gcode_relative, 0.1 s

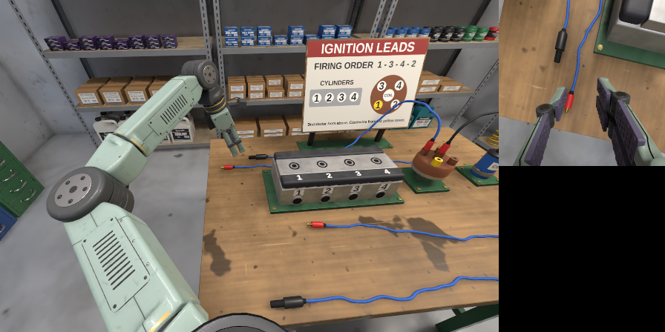R 813 -23 126, 6 -32 -94, -98 -21 0, 40. Base. Head -6 42. Camera 239 -9 540, 74 -8 -66, -11 -99 0

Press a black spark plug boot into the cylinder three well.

G91 G1 X10.6 Y-19.0 Z-4.6 A4.4 B0.9 C-2.2 S40.3
